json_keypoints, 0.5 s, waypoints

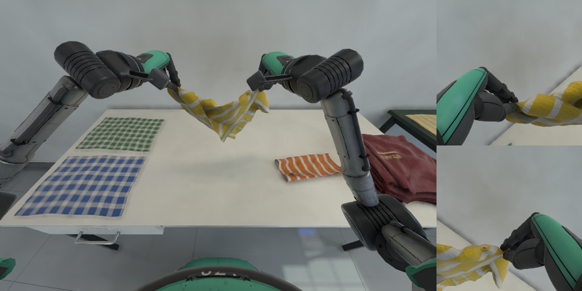R 527 -122 1199, 58 8 -81, 80 13 59, 0, tips 11 40 124, 22 48 125, 2 52 126, -13 47 122, -28 49 109. L 529 127 1200, 55 -17 -82, -78 24 -57, 0, tips 15 -41 125, 22 -51 126, 5 -51 125, -13 -47 121, -27 -49 110. Base. Head 0 43. Camera 104 0 1384, 69 0 -72, 0 -100 0
{"right": {"points": [457.3, -131.9, 1296.2, 518.8, -123.1, 1193.0, 534.8, -120.5, 1204.7], "thumb": [10.6, 39.8, 124.2], "index": [21.5, 47.9, 124.9], "middle": [2.0, 51.7, 125.5], "ring": [-12.9, 47.2, 122.0], "little": [-27.8, 48.6, 109.4]}, "left": {"points": [463.2, 147.7, 1298.4, 521.1, 129.5, 1194.4, 536.8, 124.6, 1205.9], "thumb": [14.6, -41.4, 124.8], "index": [22.1, -50.9, 125.9], "middle": [4.8, -50.7, 125.2], "ring": [-12.9, -47.4, 121.4], "little": [-27.0, -49.5, 109.6]}, "base": [0.0, 0.0, 0.000], "head": [-0.001, 0.753]}

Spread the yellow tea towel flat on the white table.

{"right": {"points": [450.5, -131.4, 1287.9, 508.9, -123.0, 1183.0, 525.4, -120.4, 1194.3], "thumb": [19.2, 76.2, 105.4], "index": [18.3, 28.2, 115.3], "middle": [5.0, 40.6, 119.5], "ring": [-12.9, 48.0, 121.9]}, "left": {"points": [456.7, 147.0, 1289.6, 511.9, 129.8, 1183.9, 527.8, 124.8, 1195.0], "thumb": [19.5, -78.1, 104.7], "index": [18.1, -27.9, 114.8], "middle": [4.9, -40.8, 120.2], "ring": [-12.9, -48.2, 121.9], "little": [-27.1, -49.4, 109.6]}, "base": [0.0, -0.2, 0.000], "head": [-0.001, 0.749]}
